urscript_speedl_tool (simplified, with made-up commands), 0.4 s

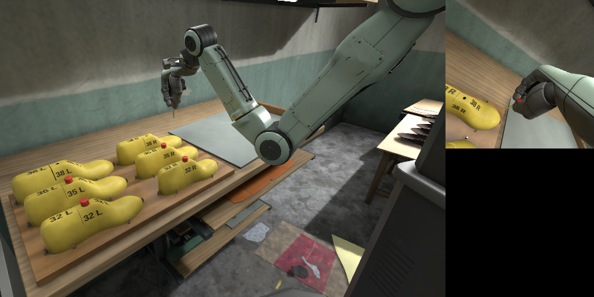R -167 266 807, -8 99 11, -61 -14 78, 4, tips 20 45 148, 31 67 149, 8 68 149, -13 52 68. Base. Camera 444, 1 48 88, 100 -2 0

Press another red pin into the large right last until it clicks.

speedl(in_tool([0.218, -0.044, 0.002, 0.00, 0.02, -0.20]), a=5)
rq_move(255)
set_thumb([0.000, 0.000, 0.000])
set_index([0.000, 0.000, 0.000])
set_middle([0.000, 0.000, 0.000])
set_ring([0.000, 0.000, 0.000])
set_base([0.000, 0.000, 0.000])
